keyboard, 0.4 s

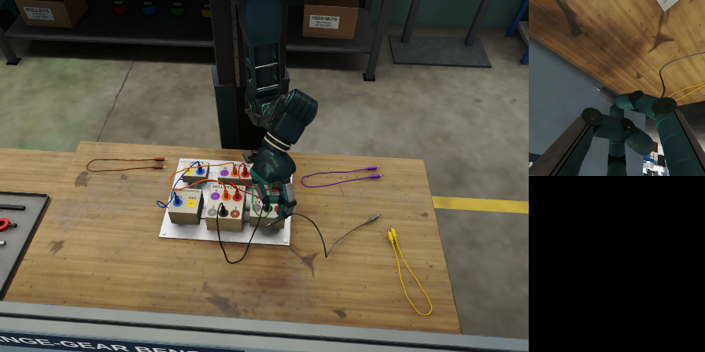R 34 787 535, 14 87 -48, 98 -6 19, 14, tips 0 29 104, 7 4 148, -8 4 148. Base. Camera 1866, 0 77 63, 100 0 0

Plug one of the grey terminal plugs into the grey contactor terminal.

> a56 f2 s17 k9 e11 l23 x14
